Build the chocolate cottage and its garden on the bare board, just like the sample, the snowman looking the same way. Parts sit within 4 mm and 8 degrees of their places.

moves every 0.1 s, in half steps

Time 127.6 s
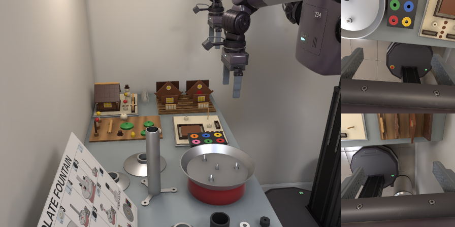C525 R551588620500600500489500599110e615492656 L551596503500600500489500599110e607509456

R502498500 L502498500
R502494500 L502496500
R504486499e495486497 L502486500e496488503
R504472499e493472497 L502472500e496474503
R502460500e493462497 L504460499e496462503
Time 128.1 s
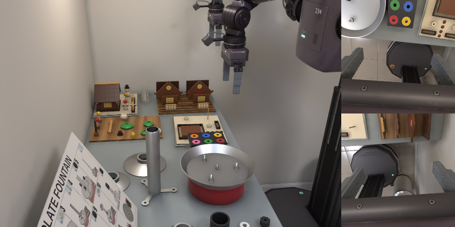C525 R551585620500600500489500599110e615489656 L551593503500600500489500599110e607506456

R502452500e495458497 L504452499e498458502
R504448499e497456495 L502448500e498456502
R502450500e497456495 L502452500e497458505
R502456500e495458495 L502456500e496460503
R502460500e493460497 L502458500e496460503
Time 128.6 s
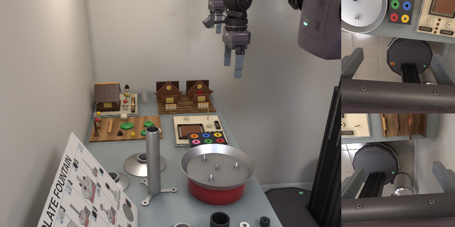C525 R551570620500600500489500599110e616477655 L551579503500600500489500599110e607494457

R504460499e493460497 L502460500e496460503
R504460499e493460497 L504460499e496460503
R504460499e493460497 L504460499e496462503
R502460500e493460497 L504462497e496462503
R502460500e493460495 L502462498e496462503
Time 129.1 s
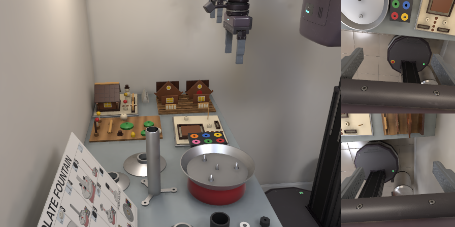C525 R551561620500600500489500599110e616466655 L551569503500600500489500599110e607483456

R502460500e493460495 L502458500e496462503
R504460499e493460497 L502458500e496462503
R504462499e491460498 L504464499e495462503
R502472500e487464499 L504474499e492466502
R502486500e489480498 L502486500e495480503
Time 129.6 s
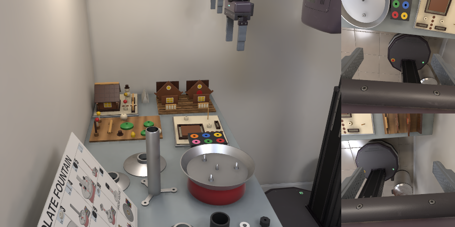C525 R551550620500600500489500599110e615455656 L551559503500600500489500599110e607472456

hold
hold
hold
hold
R504496497500500502460
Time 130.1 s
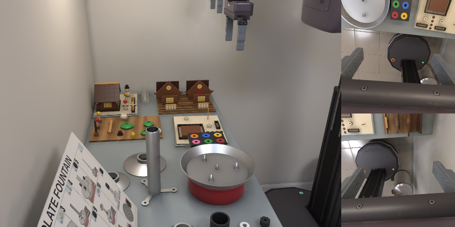C525 R551551620500600500489500599110e615454656 L551559503500600500489500599110e607471456

R498500488498500511460e497512515
R490504480498500521460e497528533
R482510471497500533500e497542546
R499500506500500500500
R499500504500500500460
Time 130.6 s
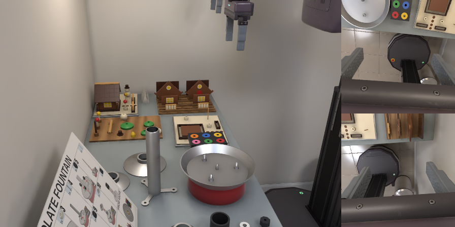C525 R550551618494600499489500599081e615456658 L551559503500600500489500599110e607471456

R502498502500500500471
hold
hold
B500501500
B501507500
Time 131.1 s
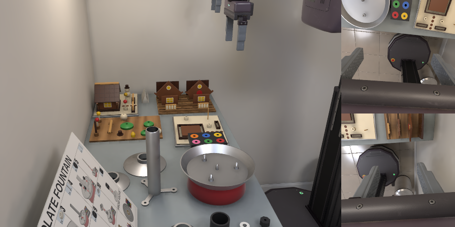C525 R550551618495600499489500599060e615456658 L551559503500600500489500599110e607471456

B503519500
B506533500
B508544500
B509551500
B509554500
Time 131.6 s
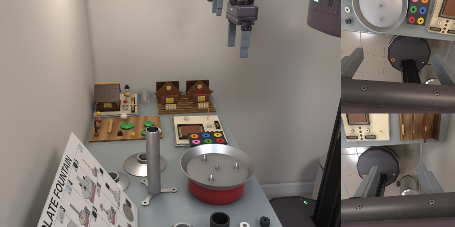C525 R548551595495600499489500599060e614456639 L549559480500600500489500599110e606471437

B509553500
B508547499
B506538499
B504526500
B502513500
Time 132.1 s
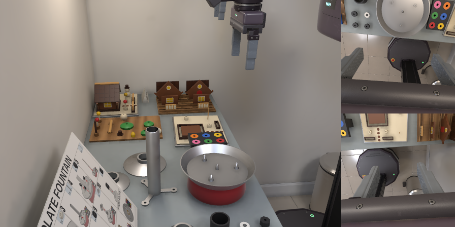C525 R548551574495600500489500599060e613456616 L548559459500600500489500599110e604471414

hold
hold
hold
hold
hold
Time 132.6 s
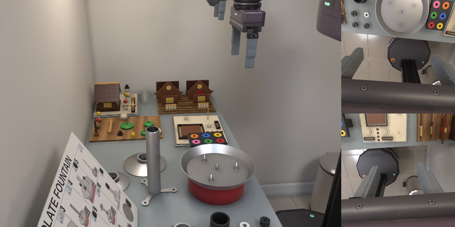C525 R548551576495600499489500599060e613456615 L548558461500600500489500599110e604471413

R502496491500500502500 B500500500
R497492495500502510500e501512514
R490488502500504520500e508524529
R485480505500506531500e519522533
R478472503500508541500e531518530
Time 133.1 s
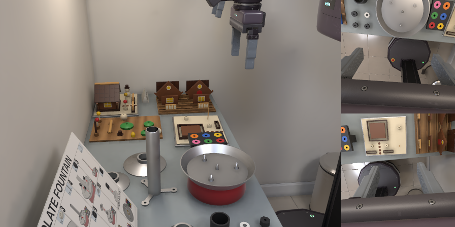C525 R544547575476597500492499600060e616460621 L548558460500600500489500599110e604471413

R471464498500512551500
R467458497500514559500
R467456497500514561500
R469458496502512557500
R475464499502510547500
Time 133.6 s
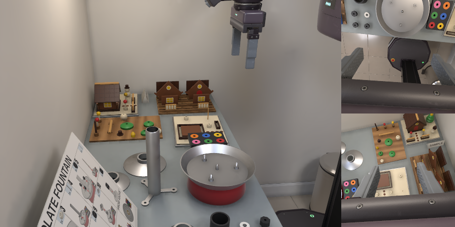C525 R535537574431572505505498600060e625465628 L548559460500600500489500599110e604471413

R482472500501506536500
R487478499501504526500
R492482500500504520500
hold
R502496500
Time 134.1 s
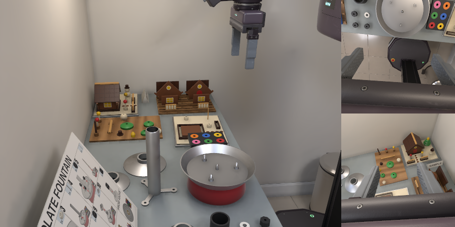C525 R532533574419558508509500600060e625465628 L548559460500600500489500599110e604471413

R504498499500500502500
hold
hold
R502498500
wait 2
R503498505500502498500
R501498514498504498500
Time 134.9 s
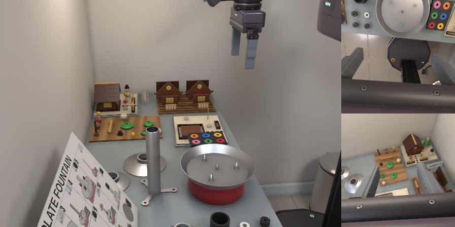C525 R532533575419558508510500600060e626465628 L548559460500600500489500599110e604471413

R499498525498506498500e508512511
R499502535497506496500e513516514
R498504541495508495500e516524519
R499508545492508493500e519532523
R500516547490508492500e520540527
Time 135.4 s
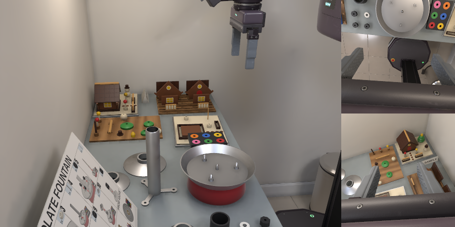C525 R531534583421561510515503599060e630472633 L548559460500600500489500599110e604471413

R501522545488506492500
R502530538488504490500
R502540530487500486500e505558525
R500548518485496485500e499568525
R500554500485492485500e490574522
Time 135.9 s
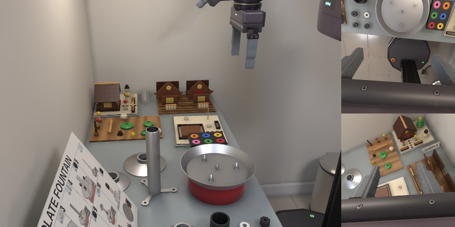C525 R530544594429571503518515597060e634488641 L548559460500600500489500599110e604471413

R500562488485488485500e483574518
R503574487486492480500e472576514
R511590494489500476500e461576508
R519602492494502473500e453570502
R523602485496500472500e450566496
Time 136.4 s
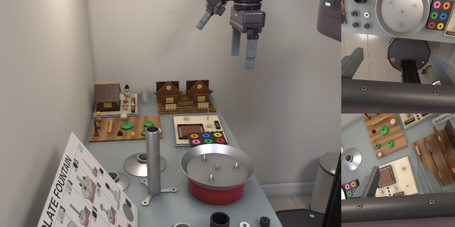C525 R531567592445583491518522596060e627507644 L548559460500600500489500599110e604471413

R526598478500498471500e447560493 Le496500503
R529590473502494471500e444554487
R528582470506490472500e439544484
R531576471509488476500e443532481
R528562476510488480500e449526480
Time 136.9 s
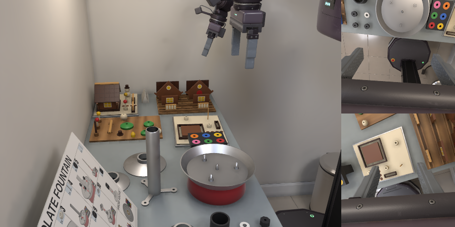C525 R538591585469595491516514598060e614518640 L548559460500600500489500599110e604471413

R527552482510488481500e453522479
R524542487511490483500e455514479
R521532492511490485500e462508483
R517524494510492490500e468506484
R511516496507494492500
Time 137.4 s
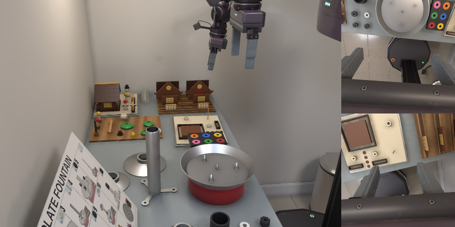C525 R543603582484599499507502600060e604522636 L548559460500600500489500599110e604471413

R507510496505496495500
hold
hold
R504498499
hold
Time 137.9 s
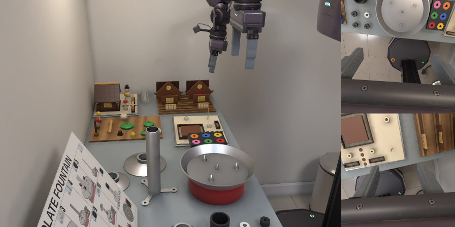C525 R544604582486599501506500600060e602522635 L548559460500600500489500599110e604471413

hold
hold
hold
R504498497
R505496497
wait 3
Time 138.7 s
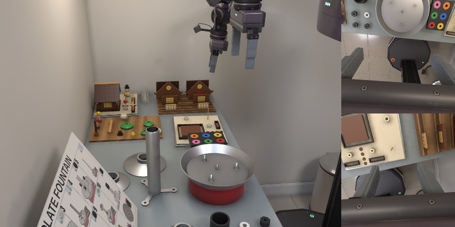C525 R544604582486599501506500600060e602522635 L548559460500600500489500599110e604471413

B501500501
B506499504
B514499508
B522498513
B529498518
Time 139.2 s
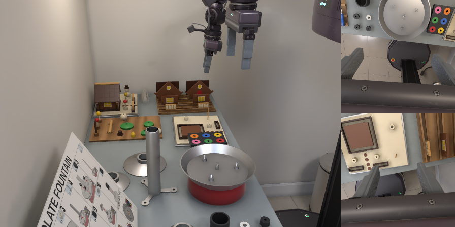C525 R536604578486599500503500600060e594523633 L543558457500600500486500599110e601471412

B535497522
B540497525
B543497527
B546497529
B547497529
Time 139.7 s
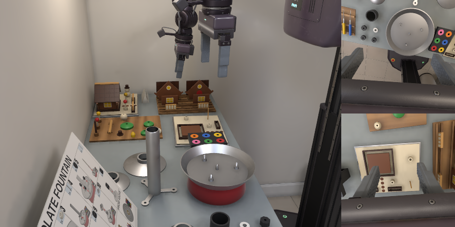C525 R506604563486599499492500600060e560522625 L526559443500600500476500597110e589471405

B546497529
B543497527
B541497526
B536497523
B530497519
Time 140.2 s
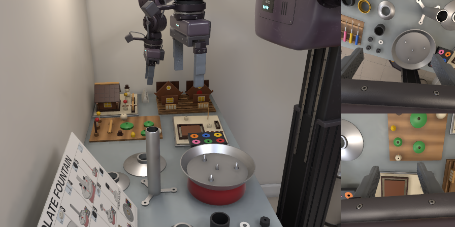C525 R481604547486599498483500599060e526522612 L512559430500600500467500594110e578471396

B524498515
B517499511
B509499506
hold
hold
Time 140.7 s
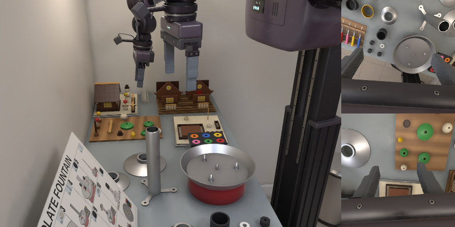C525 R472604541486599497480500598060e515522608 L507559425500600500464500593110e574471393

hold
hold
hold
hold
hold
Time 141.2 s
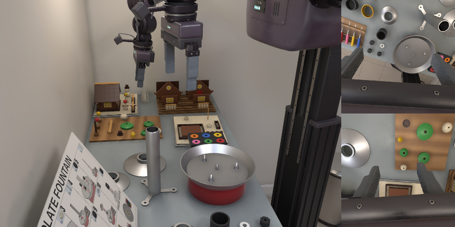C525 R472604541486599497480500598060e515522607 L507559425500600500464500593110e574471394

hold
hold
hold
R494494499
R482494500500500500464
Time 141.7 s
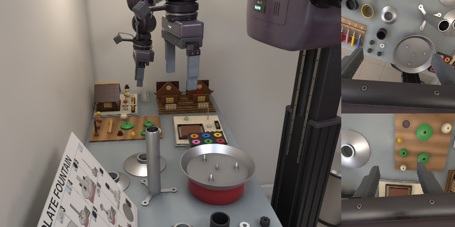C525 R472603541486599497480500598060e515522607 L508558425500600500464500593110e574471394

R457506501500502502500
R435522503499504506500
R417540505498506509500
R406554507498508509500
R403564506500508510500
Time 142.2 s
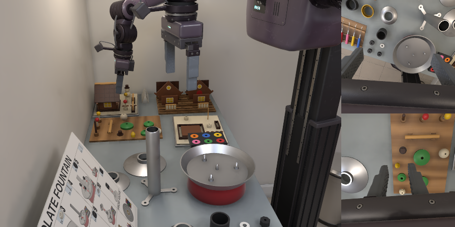C525 R450614542481598497485500599024e510527601 L507559425500600500464500593110e574471394

R405568505500508510500
R413568506498506511500
R425566503498506511500
R444560504e476524446
R462550502
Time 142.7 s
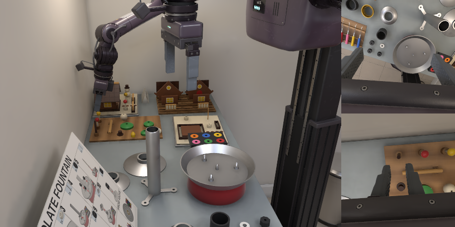C525 R429632543475597497490500599024e503535587 L507559425500600500464500593110e574471394

R478532501
R494522499
hold
R504500499
hold
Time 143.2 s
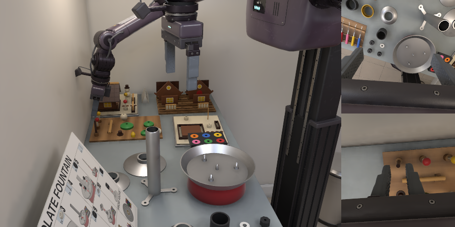C525 R427636543475597497490500599024e502537583 L508559425500600500464500593110e574471394

hold
R502512500
R502530498
R504540497
R504540497
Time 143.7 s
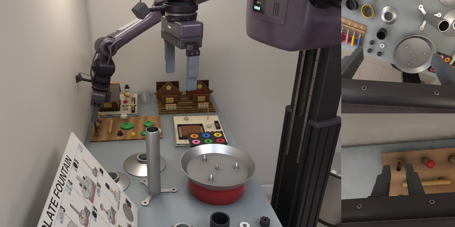C525 R427644543475597497490500599024e502540580 L507559425500600500464500593110e574471394

R504534501500502502500
R504524501500502502483
R504512499
hold
hold
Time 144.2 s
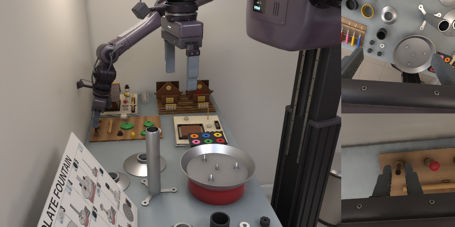C525 R427649543474597497491500600014e502543577 L508559425500600500464500593110e574471394

hold
hold
R502494502
R502482502500500500497
R506470501
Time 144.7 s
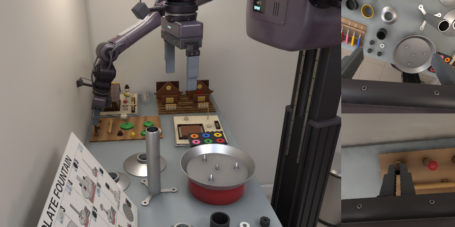C525 R427646543474597498491500600006e502543578 L507559425500600500464500593110e574471394

R517464503
R535464509
R568468523e524474566
R596470531
R614474538
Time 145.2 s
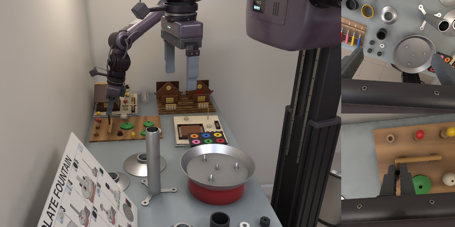C525 R443638549474596498491500600006e509536595 L507559425500600500464500593110e574471393

R623478540
R627484541
R627486539
R625488539
R627490539
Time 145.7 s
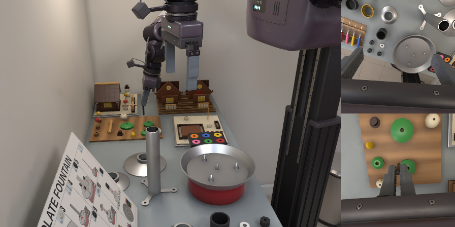C525 R477634561474596498491500600006e526524615 L508559425500600500464500593110e574471394

R627492539
R627496539
R623500540500498500500
R614504538
R596510531
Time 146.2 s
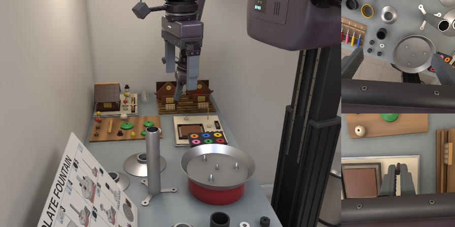C525 R510634572474597498490500600006e540509624 L508558425500600500464500593110e573471394

R574514523
R546516515
R526516505
R513510501
hold
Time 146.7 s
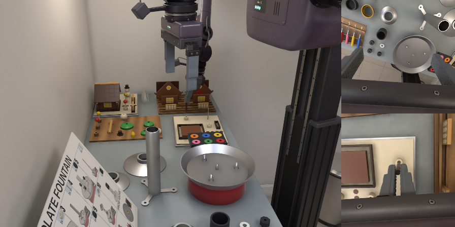C525 R519637575474597497490500600006e541507624 L507559425500600500464500593110e573471394

hold
R502510500
R502522500
R502524500
R502522500
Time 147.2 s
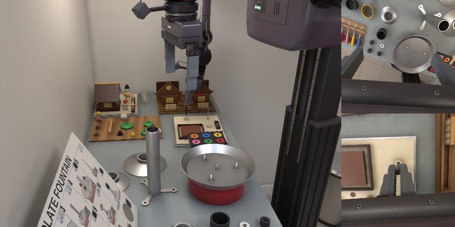C525 R519642576474597497490500600006e539511624 L507559425500600500464500593110e573471394

R502514500
R502508500
R504506499
R504508499
R504508499500500498500
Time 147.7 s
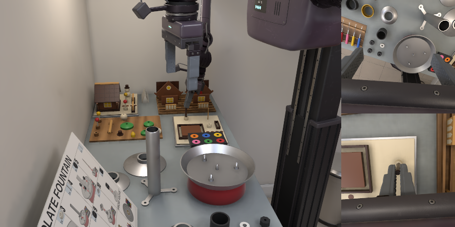C525 R518644576473596498490500600006e539513623 L508558425500600500464500593110e573471394

hold
hold
hold
R504502499
R504496499
R504494499500500500500
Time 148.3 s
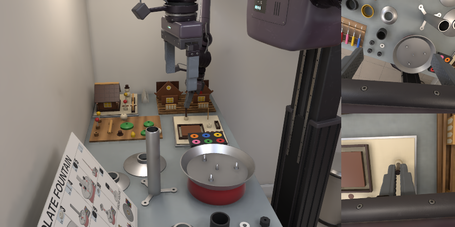C525 R519644576474597497490500600006e539513623 L507559425500600500464500593110e573471394

R504494497501500504500
R504500497
R504504497
R502506500
R502508500
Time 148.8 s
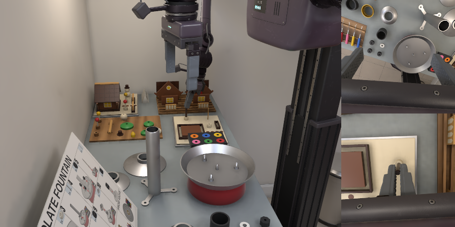C525 R519644575473596498490500600006e538514623 L508558425500600500464500593110e573471394

hold
hold
hold
R502504500
R502510500
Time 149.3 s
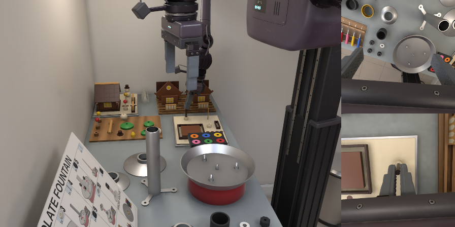C525 R519645575473596498490500600006e538515623 L508559425500600500464500593110e573471394

R502512500
R502508498
R502504500
hold
hold
R502502500498500500513
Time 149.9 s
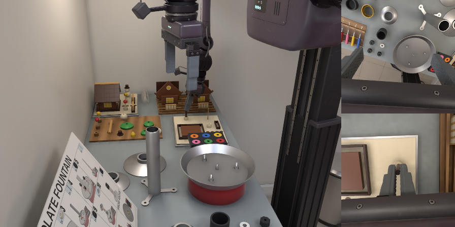C525 R519647575473596498490500600006e537516623 L508559425500600500464500593110e573471394

hold
R502502500500500500500
hold
hold
hold
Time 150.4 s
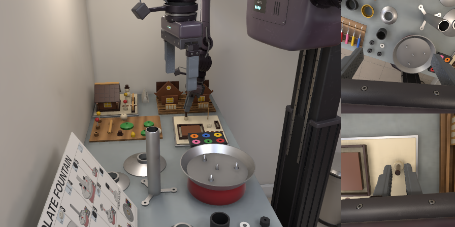C525 R518648576473596497490500600019e537517623 L507559425500600500464500593110e573471394

R504490499
R504474499
R504460499
R504452501
R513456512502482498540e528456508
